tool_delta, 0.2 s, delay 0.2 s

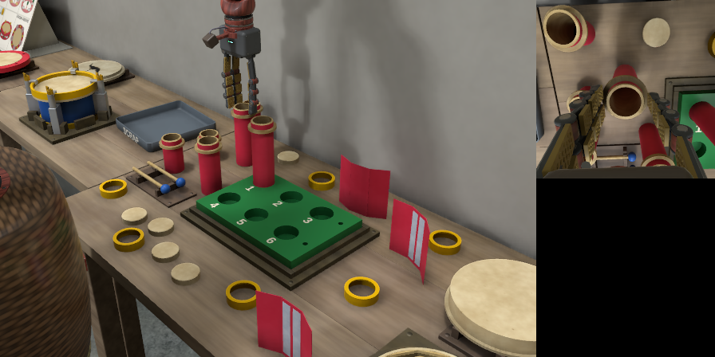R -72 568 1364, 0 100 0, 67 -1 -74, 55. Base. Camera 732, -1 50 87, 100 2 0

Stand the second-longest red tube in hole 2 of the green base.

R500500501500500500487 B500500500
